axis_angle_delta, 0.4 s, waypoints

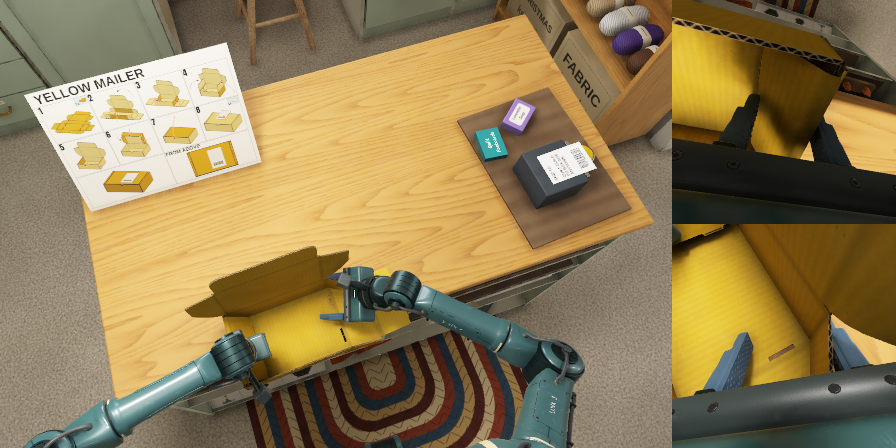R 484 -95 24, 33 64 -69, 94 -30 17, 70. L 422 102 35, 18 1 -98, -4 100 1, 50. Base. Camera 204 -23 1139, 36 -12 -92, -32 -95 0

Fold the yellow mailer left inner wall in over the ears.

right position: -0.4 0.0 -2.0; rotation: -0.99 0.07 0.08 2.0
left position: 0.1 0.2 -0.3; rotation: 0.55 0.70 0.46 0.2; gripper: 1.0
base: 0.0 0.0 0.0
